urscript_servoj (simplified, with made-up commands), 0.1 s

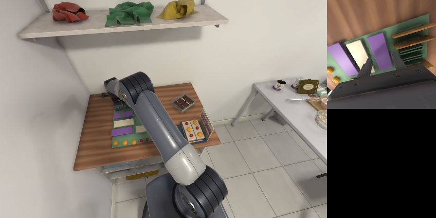R joints -23 67 48 0 64 -62, 628 242 48, 1 0 -100, 100 -8 1, 55. Torso joints 510. Base. Head -16 50. Camera 16 134 741, 62 -17 -77, -27 -96 0
servoj([-0.4034, 1.1717, 0.8443, -0.0030, 1.1172, -1.0849])
rq_move(126)
set_torso([0.510])
set_base([0.000, 0.000, 0.0000])
set_head([-0.2709, 0.8713])

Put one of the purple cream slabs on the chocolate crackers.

servoj([-0.4026, 1.1799, 0.8482, -0.0031, 1.1051, -1.0858])
set_base([0.000, 0.000, -0.0002])
set_head([-0.2696, 0.8713])
